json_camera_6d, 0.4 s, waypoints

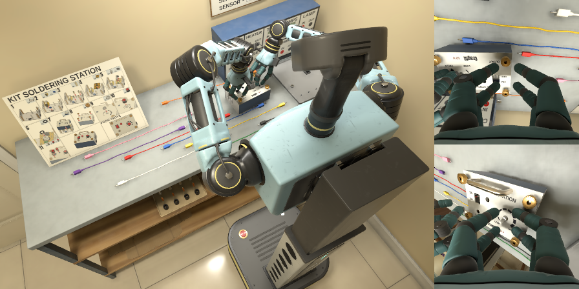R 170 -272 1205, -32 76 56, 66 -24 71, 19, tips 19 -19 131, 19 16 130, -19 16 130, -19 -19 131. L 82 -212 1146, 1 48 88, -86 46 -24, 23, tips 19 19 131, 19 -20 131, -19 -19 131, -19 19 131. Base. Camera 963, -5 -54 -84
{"right": {"position": [0.170, -0.272, 1.205], "rotation": [-0.676, -0.599, 0.429, 0.662, -0.239, 0.710], "gripper": 0.019, "thumb": [0.019, -0.019, 0.131], "index": [0.019, 0.016, 0.130], "middle": [-0.019, 0.016, 0.130], "ring": [-0.019, -0.019, 0.131]}, "left": {"position": [0.082, -0.212, 1.146], "rotation": [0.517, 0.751, -0.412, -0.856, 0.457, -0.241], "gripper": 0.023, "thumb": [0.019, 0.019, 0.131], "index": [0.019, -0.020, 0.131], "middle": [-0.019, -0.019, 0.131], "ring": [-0.019, 0.019, 0.131]}, "base": [0.000, 0.000, 0.000]}

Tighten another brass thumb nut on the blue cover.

{"right": {"position": [0.170, -0.266, 1.214], "rotation": [-0.678, -0.595, 0.432, 0.661, -0.237, 0.712], "gripper": 0.042, "thumb": [0.019, -0.019, 0.131], "index": [0.019, 0.039, 0.134], "middle": [-0.019, 0.038, 0.134], "ring": [-0.019, -0.019, 0.131]}, "left": {"position": [0.082, -0.209, 1.154], "rotation": [0.517, 0.749, -0.414, -0.856, 0.457, -0.242], "gripper": 0.023, "thumb": [0.019, 0.020, 0.131], "index": [0.019, -0.020, 0.131], "middle": [-0.019, -0.019, 0.131], "ring": [-0.019, 0.019, 0.131]}, "base": [0.000, 0.000, 0.000]}
